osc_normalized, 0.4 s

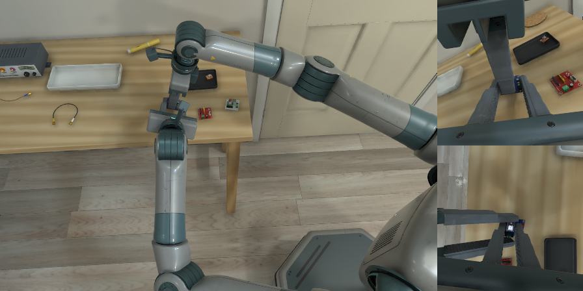R 812 80 64, 25 17 -95, 63 -78 3, 19. L 810 81 53, 66 -57 -48, -74 -61 -29, 41. Camera 275 446 865, 35 -37 -86, -74 -67 -2

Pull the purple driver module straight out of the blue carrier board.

[0.001, 0.001, -0.005, -0.004, 0.002, 0.000, 0.78, 0.000, 0.000, 0.000, 0.000, 0.000, 0.000, 0.50]
